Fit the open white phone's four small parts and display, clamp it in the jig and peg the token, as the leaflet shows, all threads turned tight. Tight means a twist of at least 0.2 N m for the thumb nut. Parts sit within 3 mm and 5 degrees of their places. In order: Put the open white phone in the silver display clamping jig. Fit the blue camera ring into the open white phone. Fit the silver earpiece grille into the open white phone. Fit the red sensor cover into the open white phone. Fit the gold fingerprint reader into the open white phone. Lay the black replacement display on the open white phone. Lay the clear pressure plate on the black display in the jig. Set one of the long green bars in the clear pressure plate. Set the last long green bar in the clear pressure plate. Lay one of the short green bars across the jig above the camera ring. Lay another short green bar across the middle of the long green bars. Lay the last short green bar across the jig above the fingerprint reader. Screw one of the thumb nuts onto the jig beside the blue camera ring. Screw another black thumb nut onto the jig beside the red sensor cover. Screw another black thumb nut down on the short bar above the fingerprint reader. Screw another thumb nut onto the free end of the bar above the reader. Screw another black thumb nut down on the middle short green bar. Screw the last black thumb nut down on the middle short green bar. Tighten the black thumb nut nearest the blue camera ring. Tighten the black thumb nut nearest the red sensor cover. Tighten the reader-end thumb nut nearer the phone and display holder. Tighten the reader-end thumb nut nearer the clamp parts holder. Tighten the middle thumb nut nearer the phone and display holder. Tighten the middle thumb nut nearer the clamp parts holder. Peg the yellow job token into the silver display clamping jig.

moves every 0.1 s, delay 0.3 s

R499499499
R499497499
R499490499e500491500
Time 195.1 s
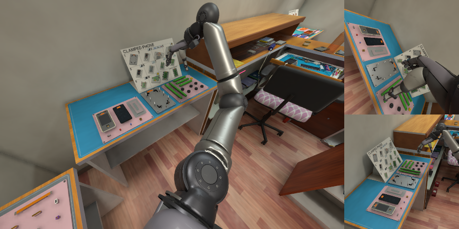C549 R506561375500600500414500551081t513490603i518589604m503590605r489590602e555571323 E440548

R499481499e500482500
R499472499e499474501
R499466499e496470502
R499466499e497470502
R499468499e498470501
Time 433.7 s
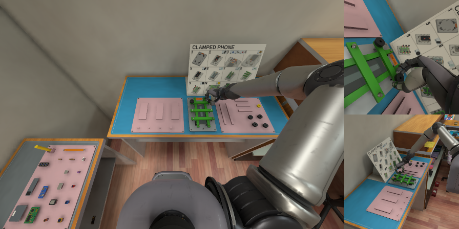C560 R555637354500600498451502587027t509519604i520558605m505559605r492536547e587546282 E500559

R501498499500428502500i500495500m500496501
R498499499500430502500t502500500i500494500m500496500
R497499498499448502500i500499500m500495500
R498499497500470501500t501502500i500496499m500499499
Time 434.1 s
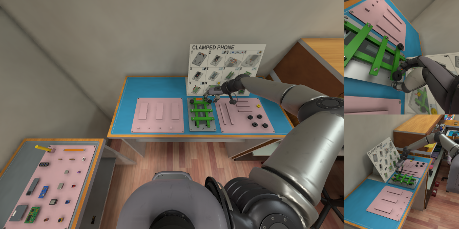C560 R558636354502600500403502525028t511518604i520558606m505559605r492534553e588563286 E500559

Rt501508499i499495498m500497499r500500499
Rt501513498i499492498m500495498r500500498
R500498499500499500500t501515496i499492497m500493497r500500497
Ri499492498
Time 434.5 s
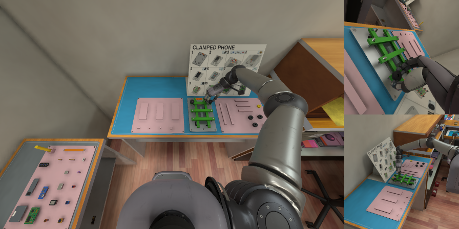C560 R558636354500600500404500471024t513519604i520555606m505555605r492533555e579568294 E500559

Rt501514496i499491498m499491497r500500498
Rr500500498
R499499499500510500500i498490497r500500498
R500499500500531499500r500500498
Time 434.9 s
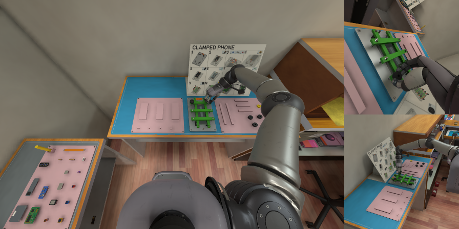C560 R558636354500600500405500469018t513523604i520554605m505554605r492534552e578568295 E500559

R500499500500552499500
R500499500500566500500i499491497r500501498
R500499500501571500500
R499499500501573501500
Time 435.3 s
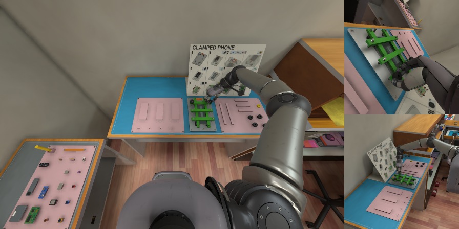C560 R558636354501600500400501504018t513523604i520553605m505554605r492534549e584565290 E500559

R498499499501573501500
R497499499501573502500t500514496r500501499
R498499499501572501500
R501499499500572500500t503516495i499494498
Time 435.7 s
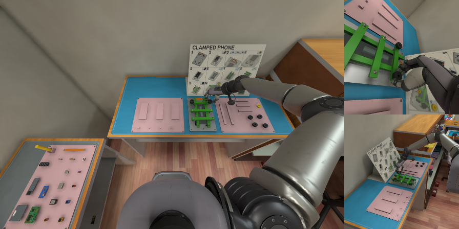C559 R557636355501600499433501575018t512522604i520552605m504553605r492535548e591553281 E500559

R503498499501572499500e371456533
R504498498501571498500
R504498498501557498500t504510498i499497499m500494498
R502498498501518498500t499502500i499498500m500498500
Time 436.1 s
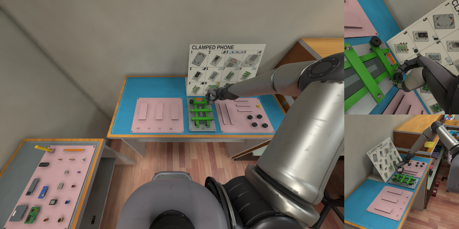C560 R557636354499600498507502600017t510523604i520551605m504554605r492535547e562531289 E500559

R500499498501478499500t497499500i499499500m500501500
R500499498500448501500t497497500i500500499m500502500
R499500498500434501500t497497499i500502499m500503499
R497499499501429501500t498496500i500501499m500504500
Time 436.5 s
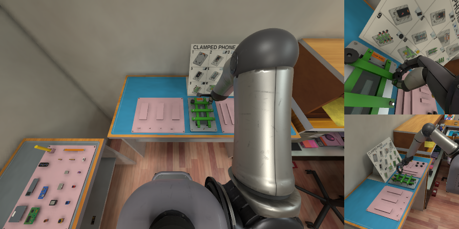C560 R559636354501600499531500595020t512522604i520553606m504555606r492535547e544529292 E500559

R497498500502427500500t499498500e612571462
R502496501502427499500t500499500i500502500m500502500
R508496501502428499500t502500500i500504500r500499504
R509497500502428500500
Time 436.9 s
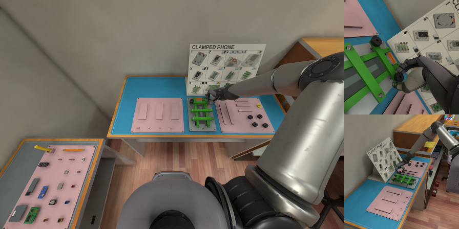C560 R555637354499600498459502591027t509518604i520555605m504559605r492535547e581540284 E500559

R506498499501427501500t502501501i499497501m501496500r500499508
R502499499500427502500i499497501
R499498499500431502500t502500500i500496500m501495500
R498498498500450502500t501500500i500500499m500495500r500500501
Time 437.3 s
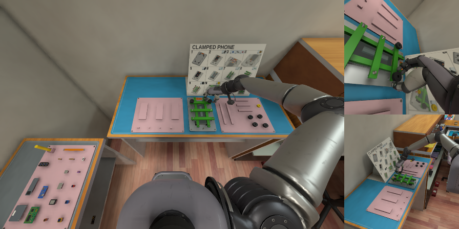C560 R557636354502600499406502533029t511518604i520558605m505559605r492534552e590560284 E500559

Rt500503500i500497500m500499500
Rt500508499i499495499m500499499r500500499
R500499497500497500500t501513497i499493498m500497498r500500497
Rt502517495i499491497m500493497
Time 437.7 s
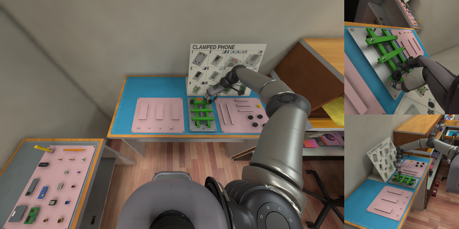C560 R558636354500600500404500472025t513518605i520557605m505554605r492534556e579568294 E500559

Rt502514496m500492497
Rt502514496i499491498m500491497r500500498
R500499499500512500500t501514496r500500498
R500499499500533499500r500500498
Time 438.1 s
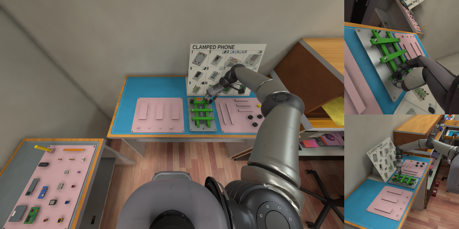C560 R558636354500600500405500470018t513524604i520554605m505555605r492534553e578568294 E500559

R500499499500554499500m499492497r500500498
R500499499500566500500
R500499499501571501500r500500498
R499499499501573501500
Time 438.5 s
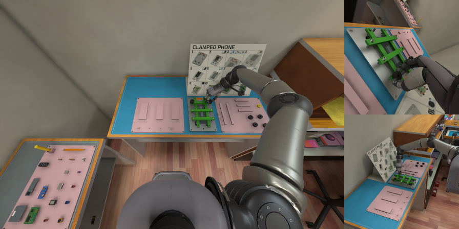C560 R558636354501600500400501496018t512524604i520554605m506555605r492534551e585565290 E500559

R497499499501572501500
R497499499501570502500r500501498
R498499499501567501500
R500499499500566500500t506516495i499495498
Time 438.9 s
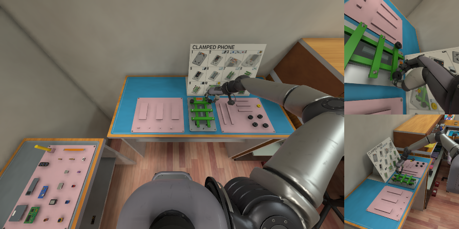C559 R557636354501600499427502569018t511523604i520553605m505554605r492534549e591553280 E500559

R502498499500567499500
R503498498501568498500t509516496r500501500
R503498498501565498500t506511498i499495499m500494498
R501499499502548498500t500503499i499497499m500498499
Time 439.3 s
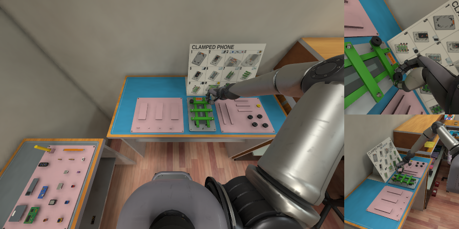C560 R557636354499600498493502600017t509524603i520552605m505555605r492535547e563531289 E500559

R499500499501524499500t496499500i499498500m500501500r500499500
R500501499501490500500t496497499i499500499m500503500
R500500499500461500500t498496500i499502500m500503500
R499500499500443500500t499496500i500503500m500504500
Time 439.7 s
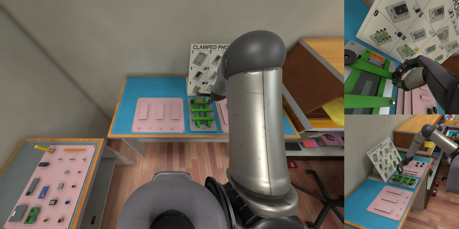C560 R559636354500600500549500587020t510523604i521554605m505555605r492536547e531532293 E500559

R498499499501435501500t499498500
R496498500501433501500i500501499
R498497501502433500500i500500499e619561461
R502496502503432500500
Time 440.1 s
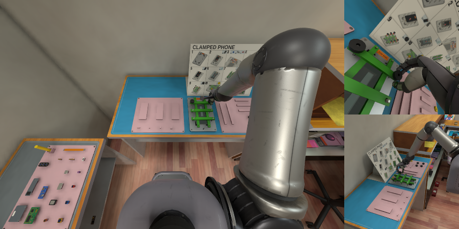C560 R557637354500600498502502600027t509519604i521558605m505559605r492535547e558530291 E500559

R506495502503431500500t502499500i500502500r500499504e560578479
R509495501503430500500t503499501i500502501e526565498
R507496500502429501500r500499504
R502498499501428501500t503499500i499497500m501496500r500500506
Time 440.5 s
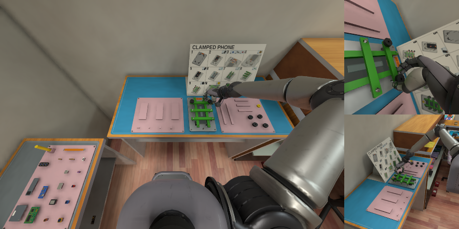C560 R555637354500600498433502574030t510517604i520559605m505560605r492534548e590552281 E500559

R499498499500427502500t502499500i499495500
R498499498500439502500i500495500m501495500r500500503
R498498498500461502500i500501500m500495500
Rm500495500
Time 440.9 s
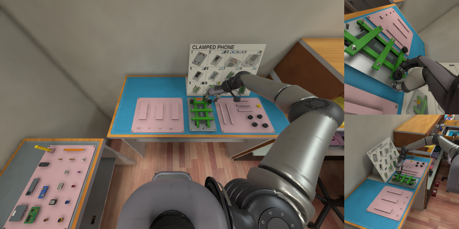C560 R558636354501600500400501504028t512517604i520558605m505557605r492534555e586565288 E500559

R500498498500494500500t500503500i500498500m500500499
Rt501509499i499494499m500498498r500500498
Rt501514497i499491498m500495497
Rt501515496i499491497m499493497r500500497
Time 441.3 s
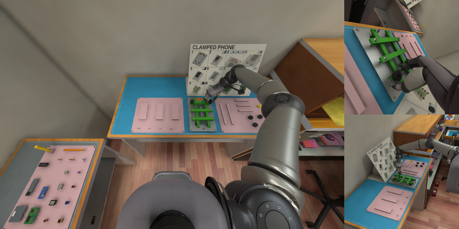C560 R558636354499600500405499470026t513517604i520558605m505554606r492534556e579569294 E500559

R500499499500504499500i499492498
R500499499500520499500t501513497i499490498m500492498r500500498
R500499499500539499500t501510497i499492498m500493498r500500498
R500499499501554500500t501508498m500494498r500500498
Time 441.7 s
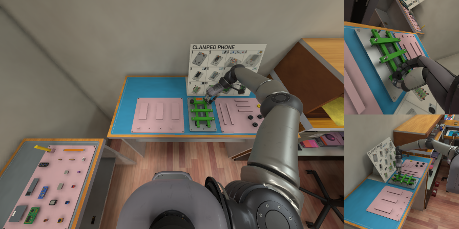C560 R558636354500600500404500472018t513523603i520555605m505554604r492534552e578569294 E500559

R500499498501562500500t502510498r500500498
R500499499501565501500t503512497i498492498m500493498r500500498
R500498499501562501500t504513496i498491497m500493497r500500498
R500498499501545502500r500501498
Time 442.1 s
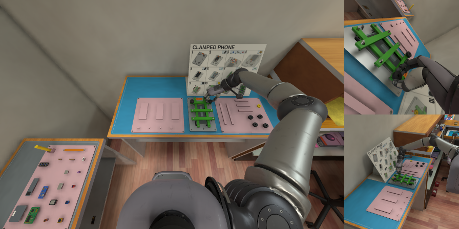C560 R558636354501600500404501528018t511523604i520554605m505553605r492534550e589563286 E500559

hold
hold
R500498499500504500500
Rt505513496r500501499
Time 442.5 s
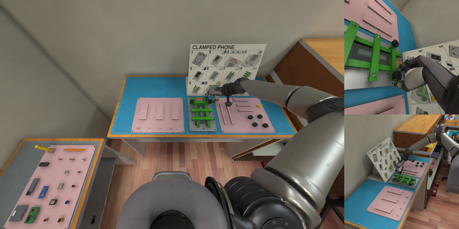C560 R558636354500600500426500567018t511523603i520554605m505553605r492534548e593555279 E500559

hold
hold
hold
Rt503506499i499495499m500496499
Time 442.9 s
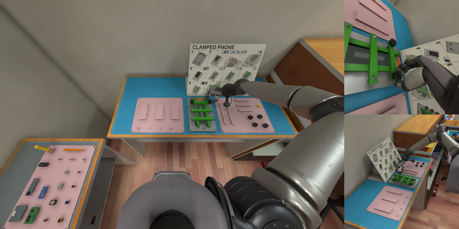C560 R558636354500600500428500570018t511524603i520554605m505553605r492535547e593554279 E500559

Rt499500500i500499500m500499500
Rt500499500i500501500m500501500
R499498498t500498500i500503500m500503500
R499493498t500496500i500504500m500504500
R500486498t501495500i500506500m500507500r500499502
R506475497500499500500r500499504
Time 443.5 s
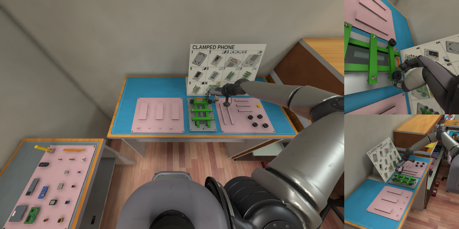C560 R558636354500600500428500570022t511522604i521556605m505555605r492536547e593554279 E500559

R515469493t501497501r500498505e512494481
R532473487500497500500i499501500r500499505e519500472
R549483481500496500500r500500504e524510467
R560492477500495500500r500500503
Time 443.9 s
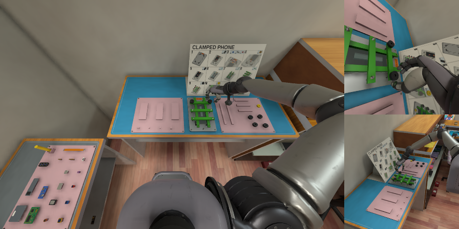C560 R560630353500600500428500569032t512517604i521562606m505562605r492534550e594551276 E500559

R564497476500495500500
R565499475500495500500
R565500475500495500500r500500501
R565500475500495499500
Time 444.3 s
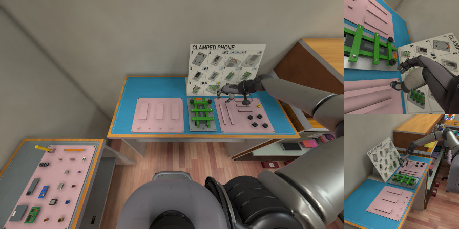C560 R577626347500600500425500566034t512516605i520562606m505562605r492534555e601555265 E500559

R565501475500495499500
R561505477499496499500
R554511479499496500500
R542518484
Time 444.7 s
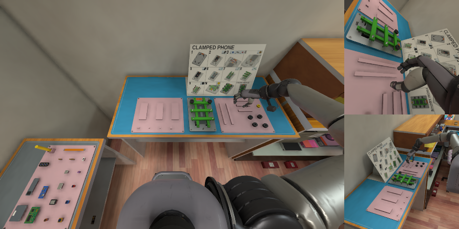C559 R598626339500600501421499562034t512516605i520562606m505562605r492534556e606561258 E500559

R529523488500497500500
R518528493
R510530496
R504528498
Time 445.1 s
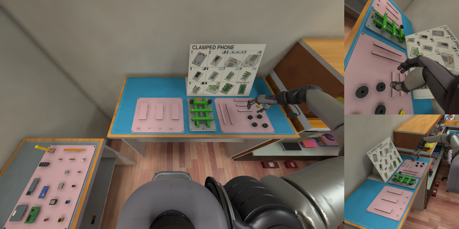C559 R614631333499600500419499559034t512516605i520562606m505562605r492534556e606564259 E500559

R501524498
R499515499
hold
hold
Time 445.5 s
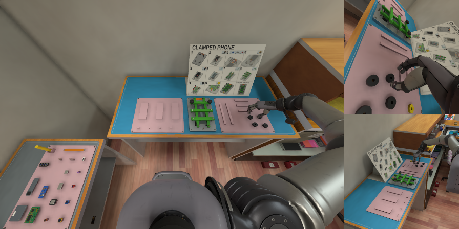C560 R616641332499600500418499558034t512516605i520562606m505562605r492534556e604567262 E500559

hold
hold
R499503499
R499507499
R499511499
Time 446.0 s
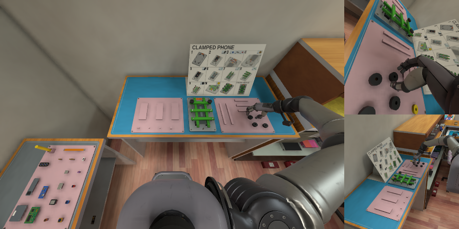C560 R617643332500600500418499558034t512516605i520562606m505562605r492534556e604568263 E500559

R499512500t500505500i500495500m500496500
R499508500500500499500t500506500m500495500
Rt500506500i500494500m500495500
Rt500505500i500494500m500495500
